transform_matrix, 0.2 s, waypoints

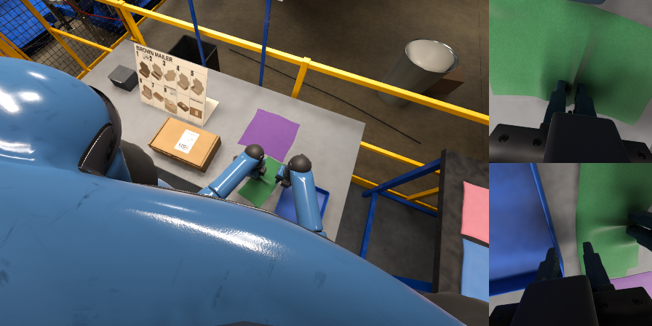R 394 -22 65, 0 9 -100, 1 100 9, 36. L 392 100 16, -1 -11 -99, -100 8 0, 16. Base. Camera 83 24 896, 36 17 -92, 42 -91 0
right matrix: -1.000 0.011 0.003 0.394 0.011 0.995 0.095 -0.022 -0.002 0.095 -0.996 0.065; gripper: 0.036
left matrix: -0.078 -0.997 -0.010 0.392 -0.991 0.078 -0.113 0.100 0.113 0.002 -0.994 0.016; gripper: 0.016
base: 0.000 0.000 0.000

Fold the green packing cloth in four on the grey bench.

right matrix: -1.000 0.011 0.003 0.394 0.011 0.995 0.094 -0.022 -0.002 0.094 -0.996 0.066
left matrix: -0.077 -0.997 -0.012 0.392 -0.991 0.078 -0.113 0.100 0.113 0.003 -0.994 0.015; gripper: 0.024
